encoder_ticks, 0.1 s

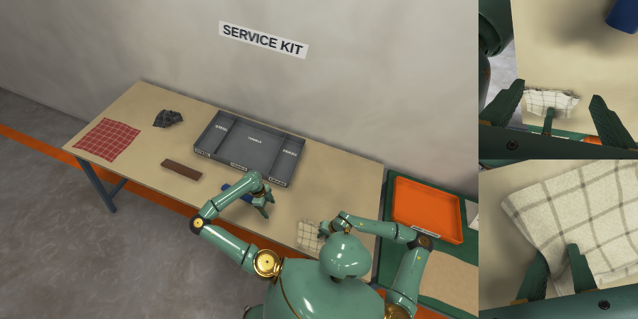R joints 123 16 -98 114 -104 85 -106, 427 20 23, 0 16 -99, 4 99 16, 26. L joints 114 86 -75 120 160 -107 -19, 418 308 116, 0 -52 -85, 100 -2 2, 80. Torso joints 156. Base. Camera -253 277 1287, 59 18 -78, 37 -93 7
3450,2233,936,3348,870,3016,842,26,3342,3031,1193,3416,3866,836,1833,80,156,0,0,2048

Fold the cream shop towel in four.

3456,2228,936,3342,876,3026,836,33,3342,3032,1193,3416,3866,836,1832,80,156,0,0,2048
